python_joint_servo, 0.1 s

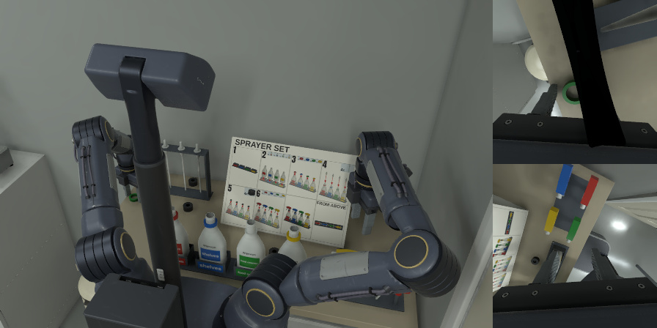R joints -71 -34 -58 109 -47 97 79, 299 -378 1138, 0 0 -100, -89 -46 0, 52. L joints 19 55 -8 65 -16 53 -34, 567 413 863, 0 0 -100, -34 -94 0, 56. Torso joints 571. Base. Camera -577 -304 1891, 80 20 -57, 24 -97 -1
right.servo_j([-1.245, -0.593, -1.012, 1.895, -0.829, 1.689, 1.379])
right.gripper.move(0.052)
left.servo_j([0.326, 0.963, -0.131, 1.131, -0.273, 0.933, -0.592])
left.gripper.move(0.056)
torso.move(0.571)
base.move(0.000, 0.000, 0.000)

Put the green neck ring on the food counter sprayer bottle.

left.servo_j([0.327, 0.962, -0.132, 1.131, -0.273, 0.933, -0.592])
left.gripper.move(0.016)
